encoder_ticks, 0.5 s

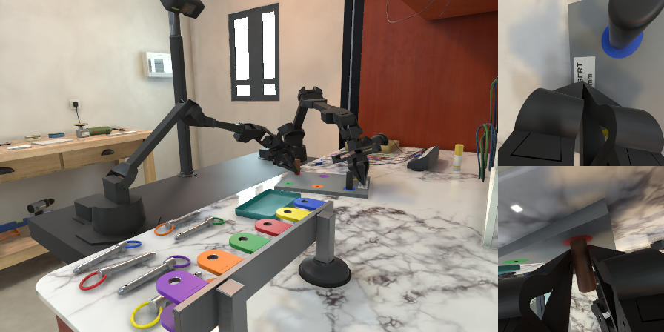R joints 82 50 54 -56 76 97, 299 82 32, 81 -1 -59, 0 100 -1, 18. L joints 42 43 56 -10 60 133, 538 77 24, 37 -13 -92, -93 2 -37, 0. Camera 835 -868 312, -60 76 -24, 79 62 -3
2985,2619,2665,1414,2912,3149,18,2527,2540,2682,1936,2733,3559,0

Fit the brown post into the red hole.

2983,2626,2662,1415,2908,3151,37,2528,2541,2680,1936,2735,3559,0
